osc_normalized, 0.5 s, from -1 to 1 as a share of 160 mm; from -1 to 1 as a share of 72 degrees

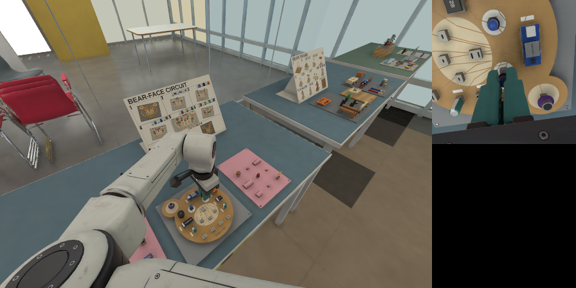R 782 -32 53, 0 0 -100, 100 0 0, 8. Base. Camera 507 143 584, 57 -47 -67, -63 -78 0

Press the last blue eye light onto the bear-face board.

[0.001, 0.000, -0.068, 0.000, 0.000, 0.000, 0.99, 0.000, 0.000, 0.000]
